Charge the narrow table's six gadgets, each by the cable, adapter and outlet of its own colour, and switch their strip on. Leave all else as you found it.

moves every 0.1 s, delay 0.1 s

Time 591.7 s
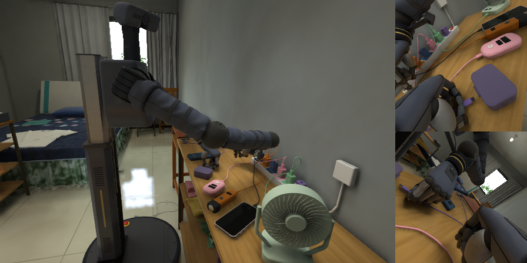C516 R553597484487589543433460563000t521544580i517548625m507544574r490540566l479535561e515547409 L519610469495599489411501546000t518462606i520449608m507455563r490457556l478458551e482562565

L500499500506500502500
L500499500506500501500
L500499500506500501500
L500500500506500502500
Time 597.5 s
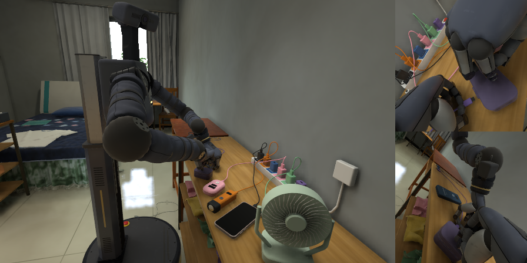C516 R509599450517594530521466592000t521544580i518544623m507544574r490540566l479535561e465532348 L519610469491599504411490545000t518462606i520449608m507455563r490457556l478458551e487560558

hold
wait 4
L504501500
L504502500
hold
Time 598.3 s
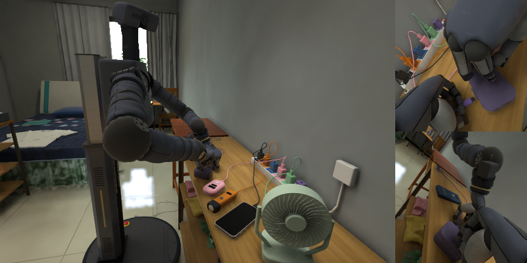C516 R509599451517594530521466592000t521544580i518544623m507544574r490540566l479535561e465532348 L519610469491599504411490545000t518462606i520449608m507455563r490457556l478458551e487560558

hold
hold
L499500496
L496500492
L497500493
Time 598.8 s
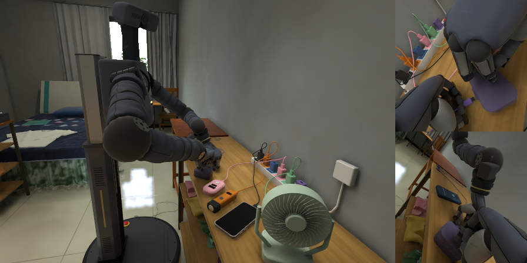C516 R509599451517594530521466592000t521544580i518544623m507544574r490540566l479535561e465532348 L519610468491599504411490545000t518462606i520449608m507455563r490457556l478458551e487560558

L499501496
L501501497
L501501497e503497497
L500501497
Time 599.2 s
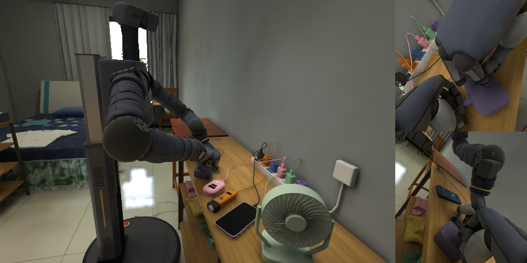C516 R509599451517594530521466592000t521544580i518544623m507544574r490540566l479535561e465532348 L518610466491599504411490545000t518462606i520449608m507455563r490457556l478458551e487561556

L499501496
L499501495
L498501495
L498501495
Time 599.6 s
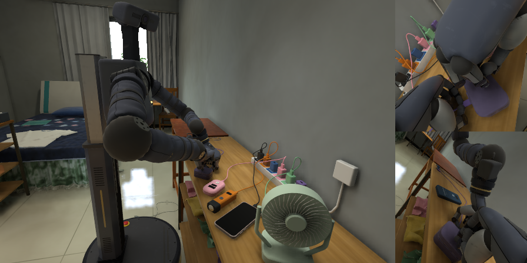C516 R509599451517594530521467592000t521544580i518543623m507544574r490540566l479535561e465532348 L518610466491599504411490545000t517462606i520449608m507455563r490457556l478458551e488560555

hold
hold
L497501495
L497501494
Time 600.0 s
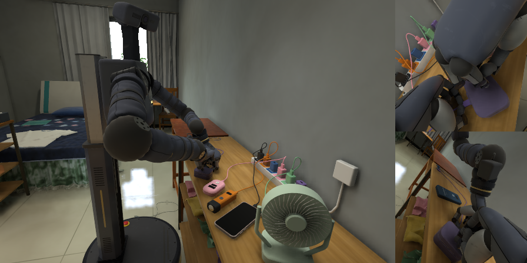C516 R509599451517594530521467592000t521544580i518543623m507544574r490540566l479535561e465532348 L518610466491599504411490545000t517462606i520448608m507455563r490457556l478458551e488560555

L496500493
L496500492500501500500
hold
Lt503485491i503514490
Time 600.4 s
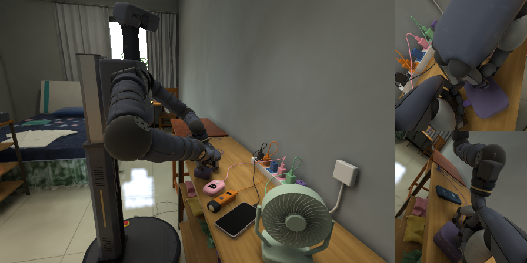C516 R509599451517594530521467592000t521544580i518542623m507544574r490540566l479535561e465532348 L518610465491600505411490545000t516462606i520448608m507455563r490457556l478458551e488560554

hold
hold
L500501500
L504501506500500500500
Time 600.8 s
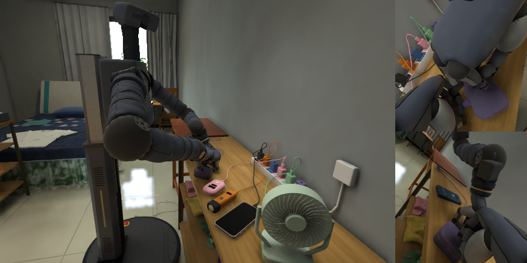C516 R509599451517594530521467592000t521544580i518543623m507544574r490540566l479535561e465532348 L518610465491600505411490545000t515462606i519448608m507455563r490457556l478458551e488560554

L507500512501500500500
L509500515t502489494i502510493
hold
L502501502
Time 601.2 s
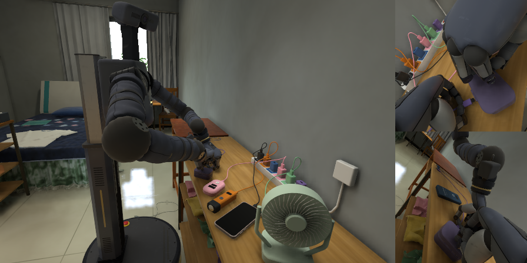C516 R509599450518594530521466592000t521544580i518544623m507544574r490540566l479535561e465532348 L520609469491600505411490545000t516462606i519449608m507455563r490457556l478458551e487559558

L500501498
L500501497
hold
hold
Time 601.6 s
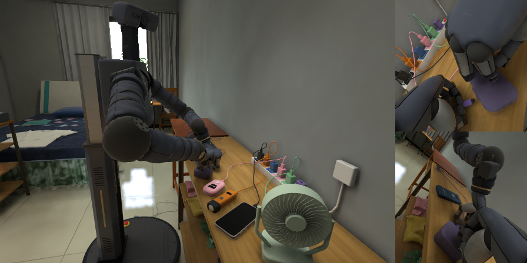C516 R509599450517594530521466592000t521544580i518544623m507544574r490540566l479535561e465532348 L519609469491599505411490545000t517462606i520449608m507455563r490457556l478458551e487559558

hold
L502501501499497501500
L502501503499494501500
L503501505500492500500
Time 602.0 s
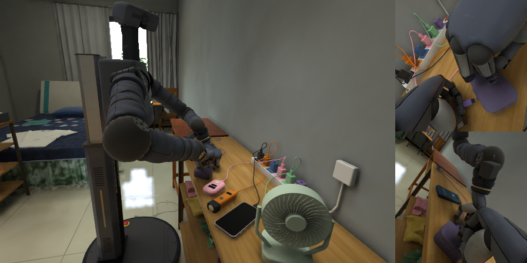C516 R509599451517594530521466592000t521544580i518544623m507544574r490540566l479535561e465532348 L519609469491599504410490543000t517462606i520449608m507455563r490457556l478458551e487560558

L503501504500493500500
L502501500500496500500
L501501498
L500501497
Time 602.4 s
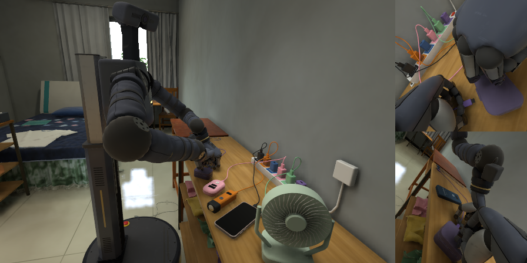C516 R509599451517594530521466592000t521544580i518544623m507544574r490540566l479535561e465532348 L520609470491600503407490535000t517462606i520449608m507455563r490457556l478458551e486561557

hold
hold
hold
L498501494
L496501489
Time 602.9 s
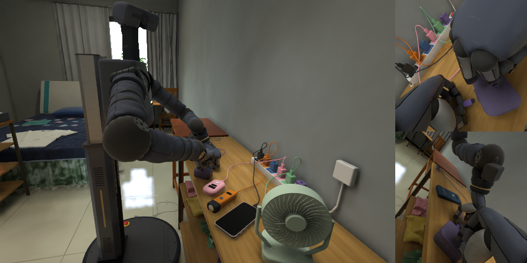C516 R509599451517594530521466592000t521544580i518544623m507544574r490540566l479535561e465532348 L519609470491600503407490535000t517462606i520449608m507455563r490457556l478458551e486561557

L497501490
L500501496
L501502498
L500501498t502491495i501508495
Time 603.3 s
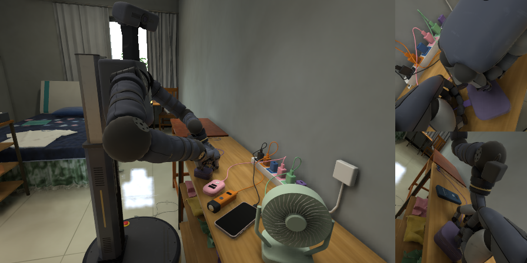C516 R509599450517594530521466592000t521544580i518544623m507544574r490540566l479535561e465532348 L518609466491600503407490535000t517462607i520449608m507455563r490457556l478458551e486562554

L500501497t502493496i501507496
L499501496t502491496i501508495
L499501495t502490495i501510494
L497500493t502488493i501511492
